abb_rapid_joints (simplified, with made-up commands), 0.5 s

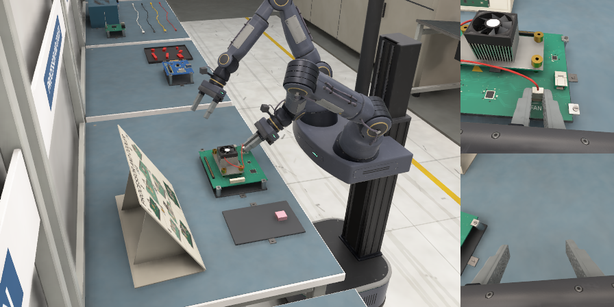R joints 0 24 -12 112 44 10 103, 543 -237 116, 60 22 -77, 34 -94 0, 78. L joints -11 59 35 129 -129 78 135, 430 -10 58, 80 -5 -60, -6 -100 0, 15. Torso joints 523. Base. Camera 956 1341 908, -28 -81 -52, -95 32 0
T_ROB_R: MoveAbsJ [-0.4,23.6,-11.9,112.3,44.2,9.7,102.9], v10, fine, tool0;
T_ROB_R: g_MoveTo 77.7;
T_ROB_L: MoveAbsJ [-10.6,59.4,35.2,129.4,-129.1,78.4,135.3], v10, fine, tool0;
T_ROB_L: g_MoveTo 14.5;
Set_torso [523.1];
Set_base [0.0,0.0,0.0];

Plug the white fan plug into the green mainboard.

T_ROB_R: MoveAbsJ [-0.6,23.6,-12.1,112.2,44.1,9.8,103.1], v10, fine, tool0;
T_ROB_L: MoveAbsJ [-10.6,60.0,34.9,129.3,-129.3,78.3,135.5], v10, fine, tool0;
T_ROB_L: g_MoveTo 0.4;
Set_base [-0.1,0.1,0.0];
